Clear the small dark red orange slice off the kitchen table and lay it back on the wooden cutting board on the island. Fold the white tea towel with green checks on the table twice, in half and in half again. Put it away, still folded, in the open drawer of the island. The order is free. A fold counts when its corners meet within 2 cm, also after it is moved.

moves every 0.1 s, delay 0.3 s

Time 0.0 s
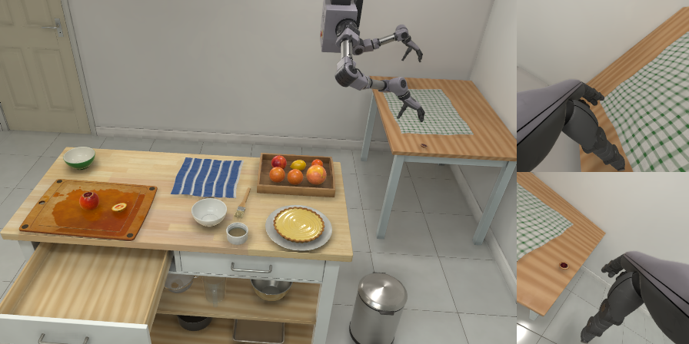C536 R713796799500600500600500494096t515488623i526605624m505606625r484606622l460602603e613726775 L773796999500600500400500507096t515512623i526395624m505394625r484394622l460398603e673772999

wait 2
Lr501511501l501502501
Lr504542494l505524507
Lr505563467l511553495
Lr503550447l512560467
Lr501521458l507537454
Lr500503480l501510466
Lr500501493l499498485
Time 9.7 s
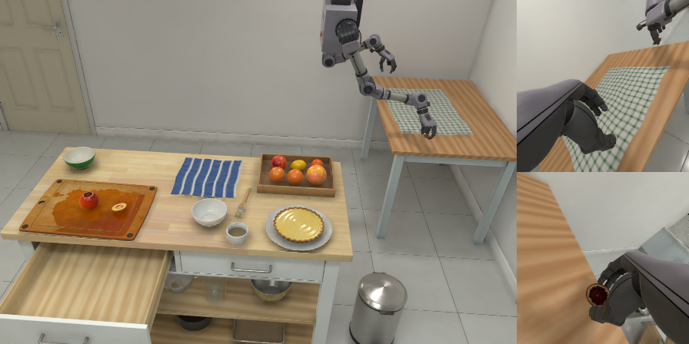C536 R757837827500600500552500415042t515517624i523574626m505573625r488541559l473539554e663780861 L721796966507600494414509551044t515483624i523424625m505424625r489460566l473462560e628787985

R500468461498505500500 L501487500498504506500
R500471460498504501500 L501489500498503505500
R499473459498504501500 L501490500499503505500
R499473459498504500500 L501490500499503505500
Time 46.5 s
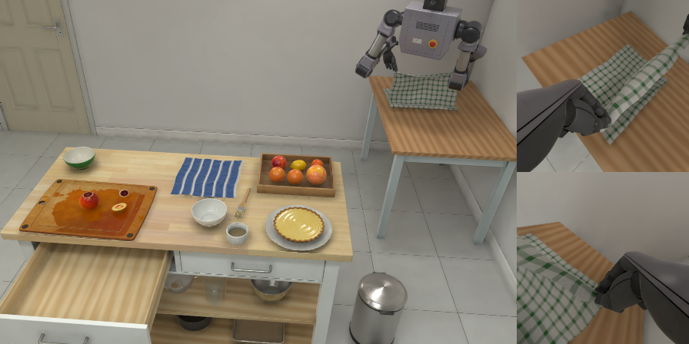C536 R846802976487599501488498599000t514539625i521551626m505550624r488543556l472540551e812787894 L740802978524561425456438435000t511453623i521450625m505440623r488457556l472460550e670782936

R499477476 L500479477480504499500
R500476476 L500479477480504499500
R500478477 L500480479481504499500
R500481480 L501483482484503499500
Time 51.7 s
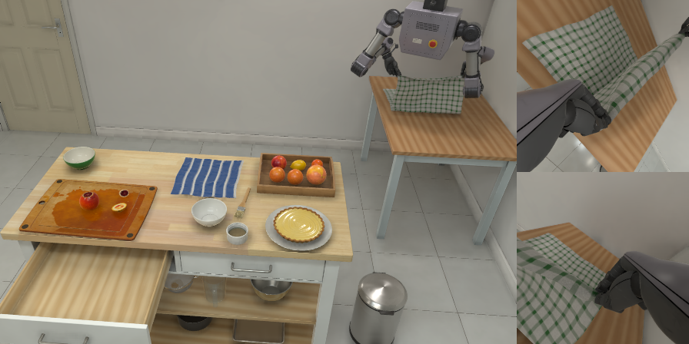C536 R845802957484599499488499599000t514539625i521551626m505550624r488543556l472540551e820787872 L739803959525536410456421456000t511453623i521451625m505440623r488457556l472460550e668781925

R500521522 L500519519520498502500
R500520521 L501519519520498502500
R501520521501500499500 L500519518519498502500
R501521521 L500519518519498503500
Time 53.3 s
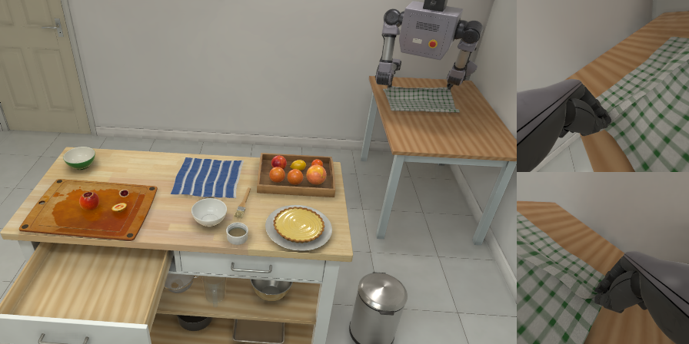C536 R846843998485599499487499599000t514539625i521551626m505550624r488543556l472540551e813781912 L740842998516598490472495404000t511453623i521451625m505440623r488457556l472460550e701784904

R500517515 L500517516
R500514512 L500514512501500500500
R500508508 L500508508
hold
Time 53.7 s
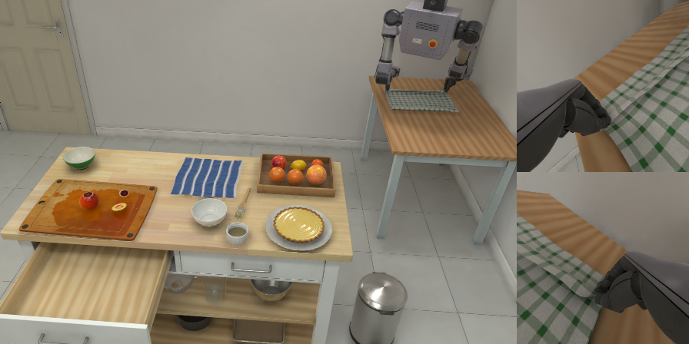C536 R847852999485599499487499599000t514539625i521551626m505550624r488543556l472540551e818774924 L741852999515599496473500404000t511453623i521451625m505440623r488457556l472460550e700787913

hold
R500501499
L500500500
hold
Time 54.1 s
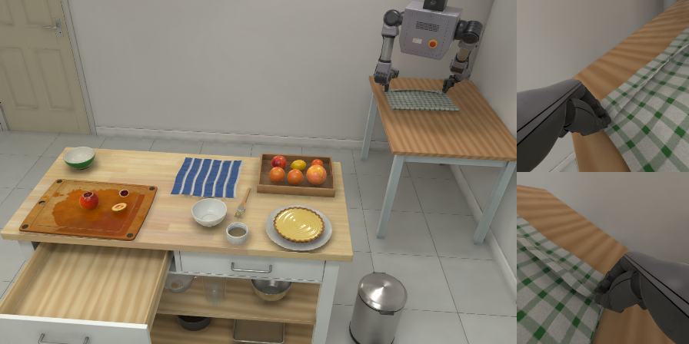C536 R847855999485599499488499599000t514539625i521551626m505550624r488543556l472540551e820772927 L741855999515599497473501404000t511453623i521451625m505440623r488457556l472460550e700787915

R500500501 L500500501
R500500505502501498500 L500500505
R500499511504502497500 L500500510
R499500514504503496500 L500500513
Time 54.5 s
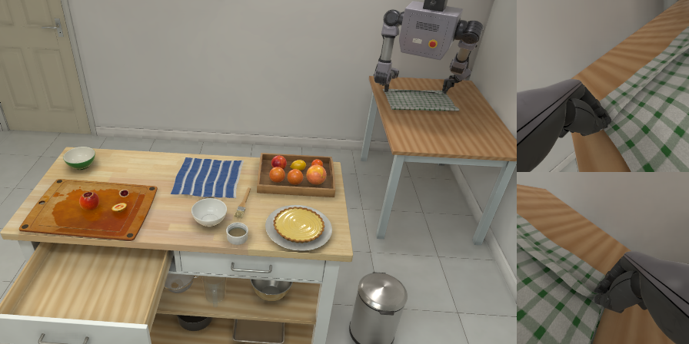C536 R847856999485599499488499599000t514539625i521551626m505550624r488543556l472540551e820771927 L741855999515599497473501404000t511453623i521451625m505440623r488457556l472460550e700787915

R500500515504503496500 L500501512
R500501509 L500501508
R501500503501501499500
R500500500
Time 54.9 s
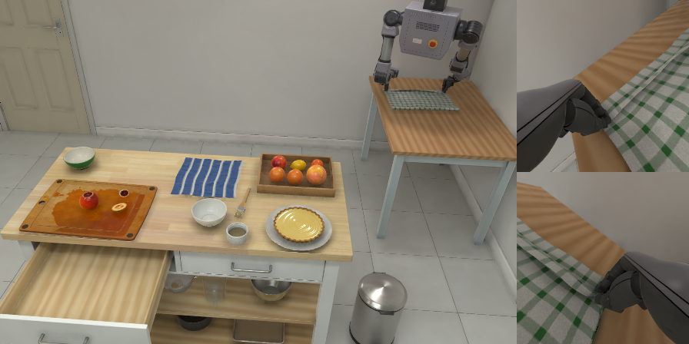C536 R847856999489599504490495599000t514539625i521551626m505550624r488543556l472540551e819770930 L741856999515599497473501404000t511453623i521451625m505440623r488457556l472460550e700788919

L500500499
hold
hold
Rt503520492i499489496m500495497r500499501l500500501 Lt506485493i499511495m500502499r500500501l500500501
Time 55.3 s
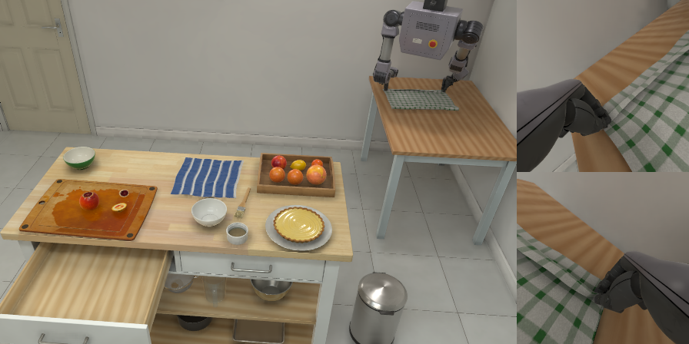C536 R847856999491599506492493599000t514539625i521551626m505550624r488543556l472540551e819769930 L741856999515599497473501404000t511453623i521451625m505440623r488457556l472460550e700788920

Rt502507497i500501500m500504500r500498504l500499504 Lt504499498i500499499m500498501r500502504l500502504
Rt501492499i501513499m500514501r500500506l501497506 Lt503516501i501487501m500494502r500503507l501503506
Rt501487500i502516501m500517502r500498508l500499505 Lt502521502i501484501m500492503r500501506l500501505
Rt501485500i502517499m500514501r500498507l500499505 Lt502518502m500494502r500501506l500501505
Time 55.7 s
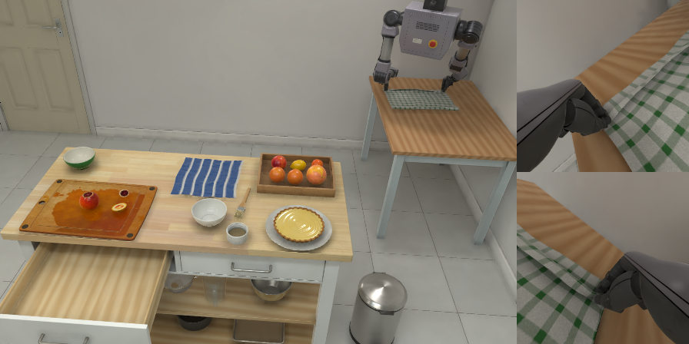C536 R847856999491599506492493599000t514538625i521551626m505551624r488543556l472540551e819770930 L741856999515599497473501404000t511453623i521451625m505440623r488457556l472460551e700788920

Rt500492500i501509499m500506500 Li501491500
Rt500497500i500502499 Lt501503500
Li500498499l500500501
hold
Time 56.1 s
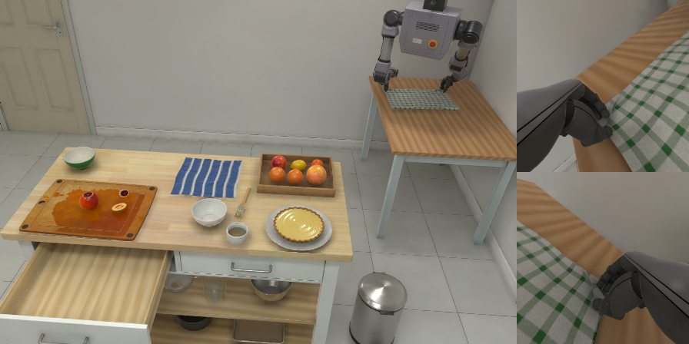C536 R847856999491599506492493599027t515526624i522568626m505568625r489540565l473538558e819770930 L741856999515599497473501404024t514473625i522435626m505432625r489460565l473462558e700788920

hold
Rt500501500
hold
hold
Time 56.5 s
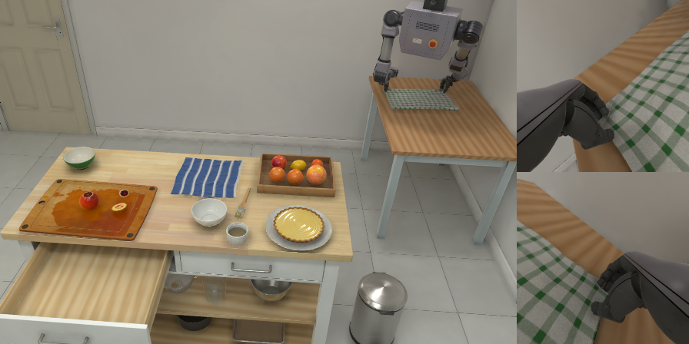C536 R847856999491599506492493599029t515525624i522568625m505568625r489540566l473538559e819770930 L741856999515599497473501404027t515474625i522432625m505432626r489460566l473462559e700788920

R500499504503501498500t500496500i500504500m500504500 L500499505t500503500i500497500m500497500
R500498509506502496500t500492500i501508500m500508500 L500498510t500507500i501494500m500494500
R499497514510503495500 L500497516t500508500i501492500m500493500
R499495517511504494500 L500495518
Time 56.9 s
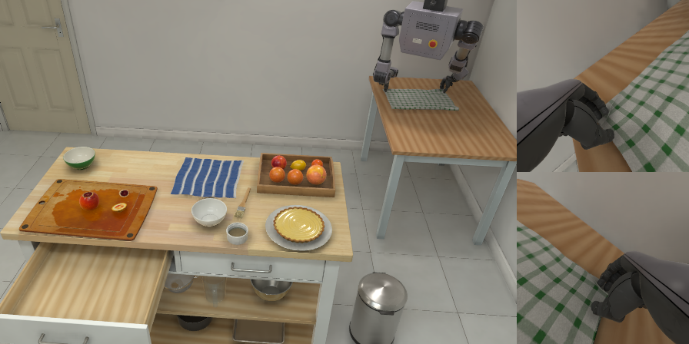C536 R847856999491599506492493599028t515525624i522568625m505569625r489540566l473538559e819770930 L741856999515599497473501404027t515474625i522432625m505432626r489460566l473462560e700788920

R499492516510504494500 L501490518
R499486515506502496500 L501485516
R500478513499499502500 L500477513
R502471512491496507500 L500472510
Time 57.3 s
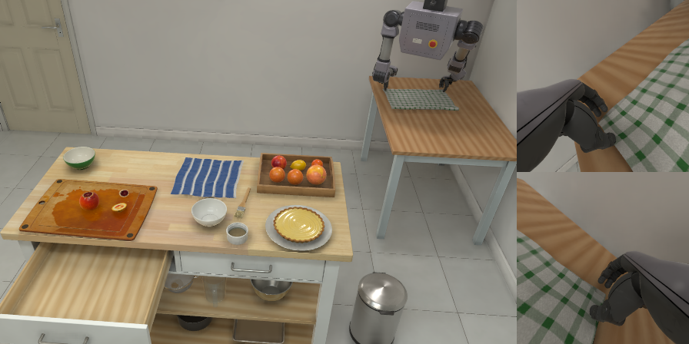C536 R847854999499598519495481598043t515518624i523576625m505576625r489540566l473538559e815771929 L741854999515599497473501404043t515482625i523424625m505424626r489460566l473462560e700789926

R503471508488495508500 L501472507
R503475505489496507500 L501476504
R501486502493498504500 L500486501
R500494501497499502500
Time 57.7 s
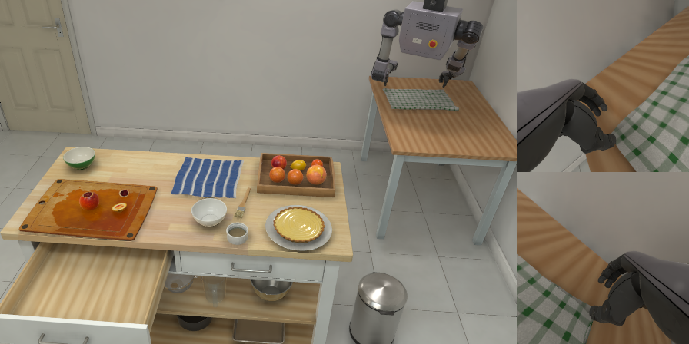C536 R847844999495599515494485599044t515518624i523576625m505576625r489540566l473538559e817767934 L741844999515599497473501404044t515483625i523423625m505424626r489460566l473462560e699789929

hold
hold
R500506490499500499500 L499505491500498502500
R501511480498500498500 L498510481500496503500
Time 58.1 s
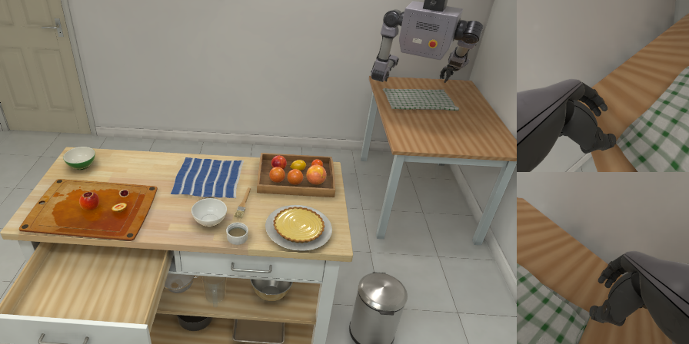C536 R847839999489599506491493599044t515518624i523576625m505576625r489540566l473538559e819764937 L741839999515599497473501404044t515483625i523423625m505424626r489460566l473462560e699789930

R501518468497500498500 L498517470500494504500
R502520466497500497500 L497520467501494505500
R502524468496499497500 L498524470501493506500
R502526475496500496500 L498526477500494506500
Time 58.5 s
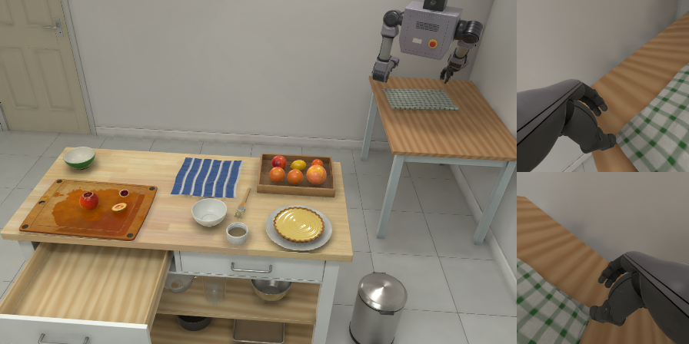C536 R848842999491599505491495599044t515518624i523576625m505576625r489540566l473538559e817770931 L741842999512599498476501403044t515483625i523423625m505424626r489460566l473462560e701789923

R502524491497500497500 L500524492500496505500
R500520504498500498500 L499520505500498503500
R501513512499500498500 L500514511499499502500
R500509510 L500510510
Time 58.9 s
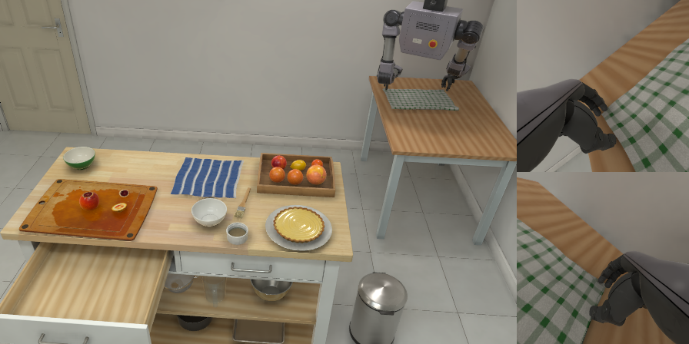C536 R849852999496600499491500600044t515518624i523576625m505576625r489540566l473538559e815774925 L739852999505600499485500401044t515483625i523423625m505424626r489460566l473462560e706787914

R500506504500501499500 L500506504
hold
Rm500500501 Lm500498500
hold
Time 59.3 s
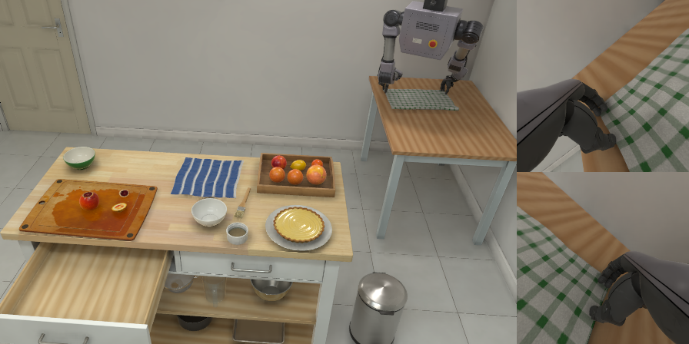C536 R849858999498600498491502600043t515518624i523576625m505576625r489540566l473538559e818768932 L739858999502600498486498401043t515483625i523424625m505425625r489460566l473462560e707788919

R500499500 L500499500
R500493500i500501500 L500493500
R499484500m500501500 L501484501
R496475495 L507474503
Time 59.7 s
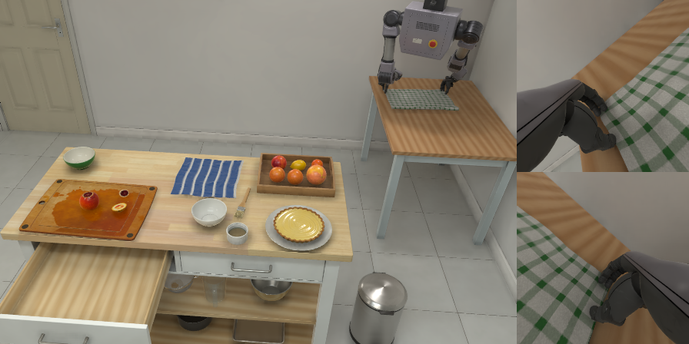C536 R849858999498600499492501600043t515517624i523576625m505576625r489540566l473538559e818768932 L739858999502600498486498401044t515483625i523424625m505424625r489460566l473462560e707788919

R492470489500501501500 L515470505500502499500
R491477483501504504500 L520476505500508498500
R490486480502507506500 L521486505500514497500
R489494475502509508500 L522493506500517496500
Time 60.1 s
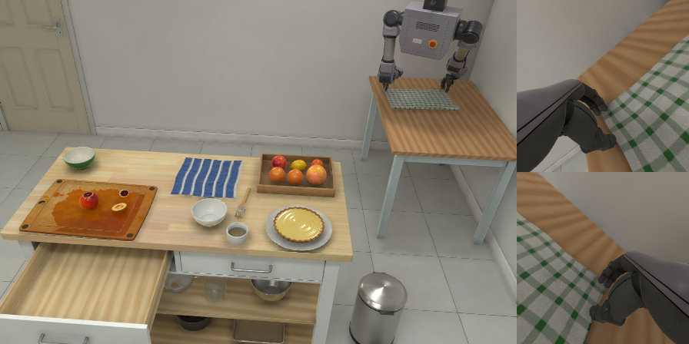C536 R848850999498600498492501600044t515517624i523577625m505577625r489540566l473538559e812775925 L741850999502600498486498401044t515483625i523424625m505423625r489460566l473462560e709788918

R487495473502510508500 L524495507500518496500
R487496470503510508500 L528496508500518496500
R486497469503509508500 L530496508500518496500
R485498467502509508500 L531496508500517495500
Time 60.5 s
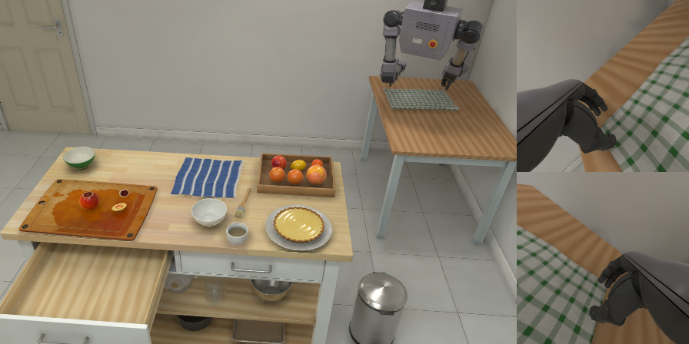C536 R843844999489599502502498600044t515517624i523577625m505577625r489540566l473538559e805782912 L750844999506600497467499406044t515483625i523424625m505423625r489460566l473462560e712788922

R485498467502509508500 L530496508500517495500
R487498474502508507500 L524497506500514497500
R491498481501506505500 L518498505500510498500
R496499490 L510499503500505498500
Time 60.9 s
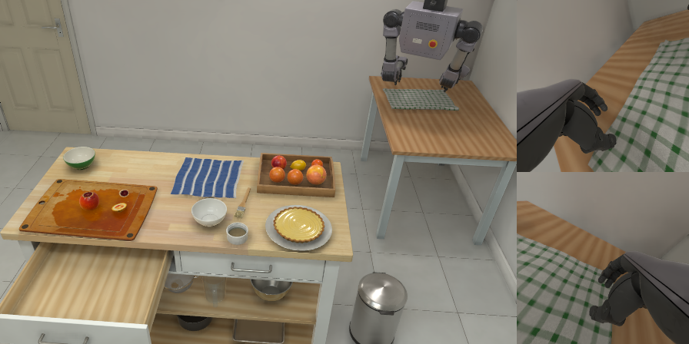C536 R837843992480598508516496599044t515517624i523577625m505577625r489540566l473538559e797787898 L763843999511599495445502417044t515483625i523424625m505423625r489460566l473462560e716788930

hold
L500500500
hold
hold
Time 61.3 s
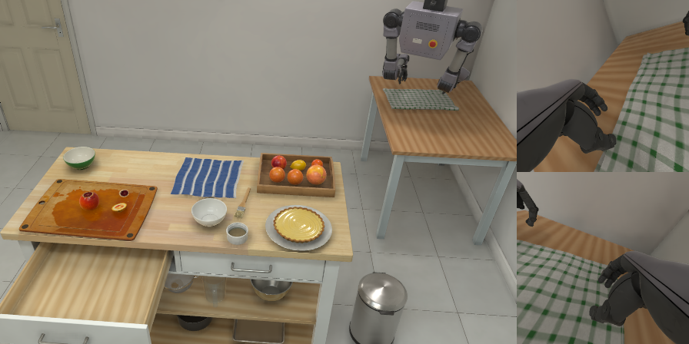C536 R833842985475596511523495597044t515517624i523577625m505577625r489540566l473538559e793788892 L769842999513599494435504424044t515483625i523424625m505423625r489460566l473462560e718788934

hold
R504501511500498498500t500503500i500497500m500496500
R509502524499496495500t500505500i500495500m500495500
R515502537498494493500m500495500
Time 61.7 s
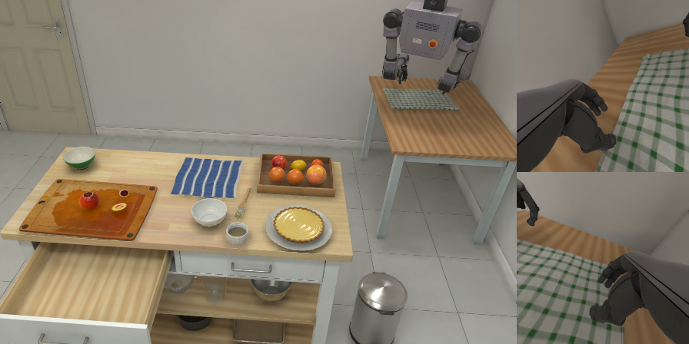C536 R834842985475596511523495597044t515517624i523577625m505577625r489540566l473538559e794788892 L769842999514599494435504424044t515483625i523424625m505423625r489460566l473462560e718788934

R518503544497493491500t499500500i500500501m500499500
R519504547497492490500t500505499i500498499m500497499r500500499l500500499
R518505547497492489500t500500501i500498500m500499500r500501500l500500501
R518508546497492489500t500501500l500500501
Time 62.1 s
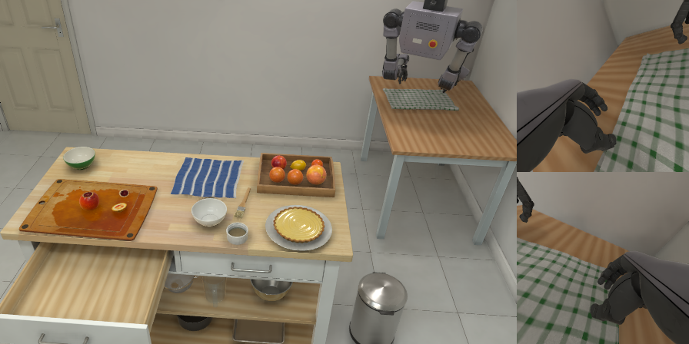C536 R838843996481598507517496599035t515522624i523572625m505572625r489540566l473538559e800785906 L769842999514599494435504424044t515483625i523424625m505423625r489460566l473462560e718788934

R516513542498493489500t501507498i500495499m500496499r500500499l500500499
R512520530499497491500t500501500i500499500m500500501r500499500l500500499
R506525517500501494500i500501500m500501500
R501524506500503497500r500500501l500500501
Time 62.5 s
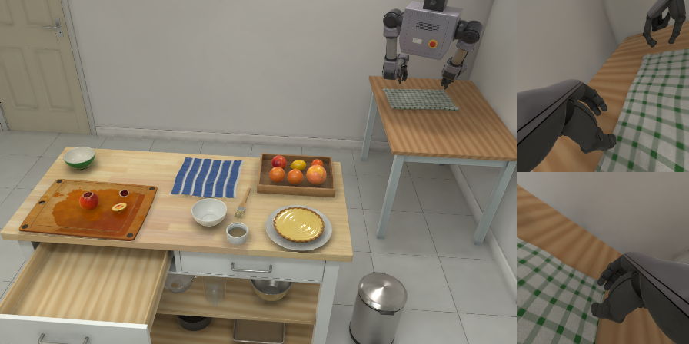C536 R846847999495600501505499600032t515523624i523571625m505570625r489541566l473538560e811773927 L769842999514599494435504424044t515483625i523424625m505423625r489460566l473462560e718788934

R500518501500503497500
R500509500
hold
hold
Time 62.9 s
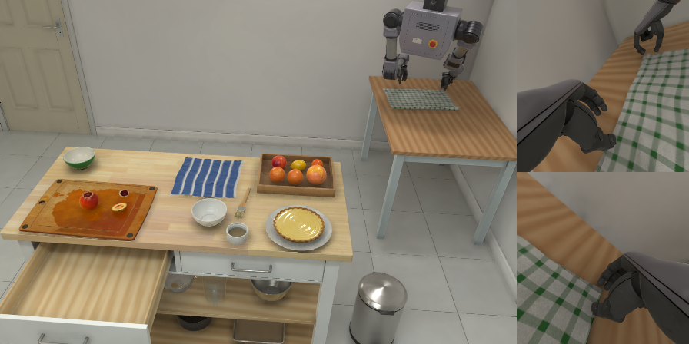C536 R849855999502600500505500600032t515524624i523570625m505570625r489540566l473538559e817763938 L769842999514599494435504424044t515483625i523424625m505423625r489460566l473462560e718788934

hold
R499502500t500502500i500499500m500499500
Rt500506500i500496500m500496500
R500501500
